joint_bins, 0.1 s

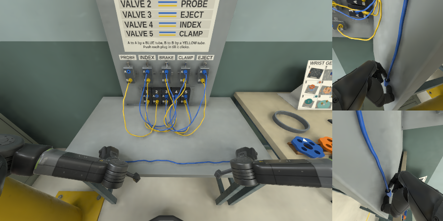R joints 84 62 -124 127 14 -98 73, 369 -396 1, -6 -72 -69, 100 -9 0, 13, tips 17 27 106, 17 67 108, 6 43 74, -10 40 66, -21 39 60. L joints 79 45 -118 127 17 -109 75, 378 295 1, 2 72 -69, -100 2 -1, 13, tips 17 -27 106, 17 -67 108, 6 -44 74, -10 -40 66, -21 -39 60. Torso joints 264. Base. Head 0 38. Camera 110 -1 562, 75 0 -66, 0 -100 0

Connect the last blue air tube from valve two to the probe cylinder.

128 128 128 128 128 128 128 34 128 128 128 128 128 128 128 128 128 128 128 128 128 128 128 128 128 128 128 128 128 128 35 128 128 128 128 128 128 128 128 128 128 128 128 128 128 128 128 128 128 128 128 128
